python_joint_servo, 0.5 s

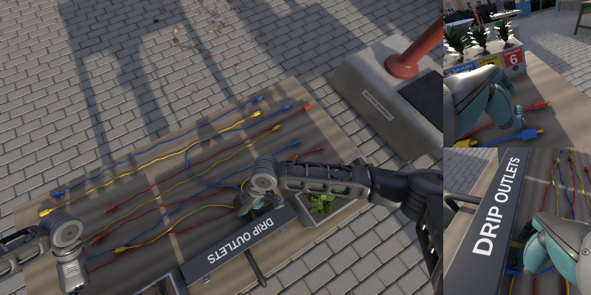R joints 42 46 -84 109 73 -69 -30, 275 -135 27, -28 -37 -89, -14 93 -34, 0, tips 15 37 104, 19 58 108, 6 46 62, -10 44 56. L joints 66 74 -116 111 84 -86 -119, 198 441 49, -10 38 -92, 97 23 -1, 14, tips 17 -26 106, 17 -68 107, 6 -43 74, -10 -40 66. Torso joints 453. Base. Camera 217 -11 793, 39 -8 -92, -19 -98 0
right.servo_j([0.737, 0.797, -1.469, 1.904, 1.271, -1.200, -0.518])
right.gripper.move(0.000)
right.move_thumb(0.015, 0.037, 0.104)
right.move_index(0.019, 0.058, 0.108)
right.move_middle(0.006, 0.046, 0.062)
right.move_ring(-0.010, 0.044, 0.056)
left.servo_j([1.152, 1.292, -2.029, 1.933, 1.462, -1.502, -2.075])
left.gripper.move(0.014)
left.move_thumb(0.017, -0.026, 0.106)
left.move_index(0.017, -0.068, 0.107)
left.move_middle(0.006, -0.043, 0.074)
left.move_ring(-0.010, -0.040, 0.066)
torso.move(0.453)
base.move(0.000, 0.000, 0.000)

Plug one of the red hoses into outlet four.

right.servo_j([0.740, 0.794, -1.467, 1.899, 1.269, -1.200, -0.518])
right.move_thumb(0.021, 0.060, 0.089)
right.move_index(0.024, 0.033, 0.089)
left.servo_j([1.107, 1.287, -2.042, 1.833, 1.448, -1.449, -2.160])
left.move_ring(-0.010, -0.041, 0.066)
